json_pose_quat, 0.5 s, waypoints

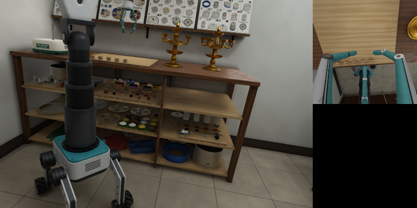R 317 -483 1021, 0 -1 -100, -100 -7 0, 61, tips 0 -37 199, 32 18 200, -32 18 199. Base. Camera -973 380 1016, 68 -66 -33, -67 -74 10
{"arm": {"position": [0.317, -0.483, 1.021], "rotation": [0.002, 0.730, -0.683, 0.004], "gripper": 0.061, "thumb": [0.000, -0.037, 0.199], "index": [0.032, 0.018, 0.200], "middle": [-0.032, 0.018, 0.199]}, "base": [0.000, 0.000, 0.000]}

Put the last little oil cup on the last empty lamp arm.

{"arm": {"position": [0.434, -0.333, 0.936], "rotation": [0.000, 0.787, -0.617, 0.001], "middle": [-0.033, 0.018, 0.200]}}
